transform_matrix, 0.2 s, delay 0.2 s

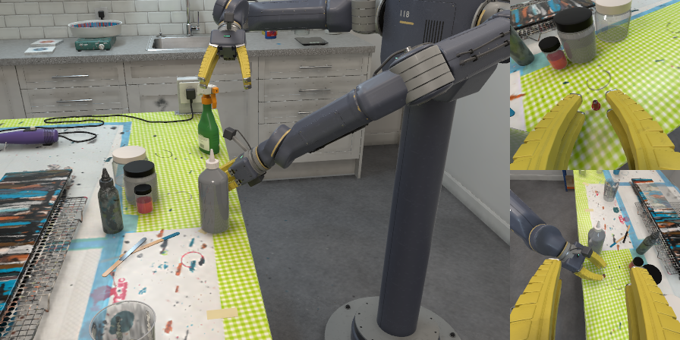R 634 -200 292, 52 56 -64, 73 -68 0, 90. L 725 -158 44, 48 -68 -56, -82 -58 0, 32. Camera 1332 784 610, -57 -71 -42, -78 63 -1
right matrix: 0.435 0.734 0.522 0.634 0.470 -0.680 0.563 -0.200 0.768 0.001 -0.641 0.292; gripper: 0.090
left matrix: 0.327 -0.816 0.477 0.725 -0.456 -0.578 -0.676 -0.158 0.828 0.003 -0.561 0.044; gripper: 0.032

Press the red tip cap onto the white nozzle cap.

right matrix: 0.435 0.734 0.522 0.634 0.470 -0.679 0.563 -0.199 0.768 0.001 -0.640 0.292; gripper: 0.089
left matrix: 0.331 -0.811 0.482 0.741 -0.454 -0.585 -0.673 -0.179 0.828 0.004 -0.561 0.025; gripper: 0.023
